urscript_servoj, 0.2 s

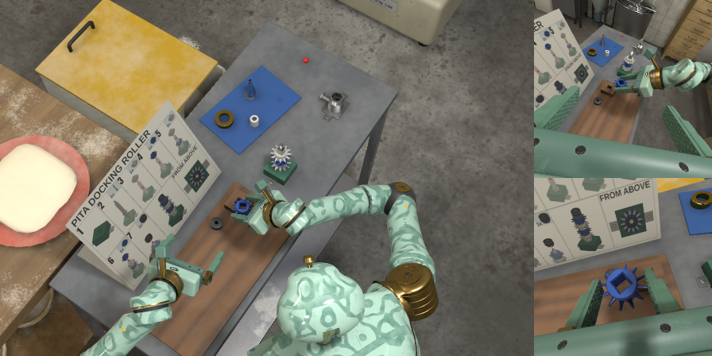R joints 64 35 -64 126 61 -96 -97, 507 -68 145, 68 31 -67, 41 -91 -1, 55. L joints 72 54 -27 140 112 -87 -125, 395 117 355, 50 -71 -50, -80 -60 5, 110. Torso joints 335. Base. Camera -189 287 1910, 37 -23 -90, -53 -85 0
servoj([1.1165, 0.6159, -1.1183, 2.2003, 1.0618, -1.6819, -1.6923]) # right
rq_move(128) # right
servoj([1.2491, 0.9363, -0.4778, 2.4486, 1.9489, -1.5232, -2.1882]) # left
rq_move(0) # left
set_torso([0.335])
set_base([0.000, 0.000, 0.0000])

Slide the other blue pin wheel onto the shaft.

servoj([1.1524, 0.6950, -1.0679, 2.1743, 1.1184, -1.7180, -1.6393]) # right
rq_move(155) # right
servoj([1.2504, 0.9362, -0.4787, 2.4486, 1.9491, -1.5241, -2.1872]) # left
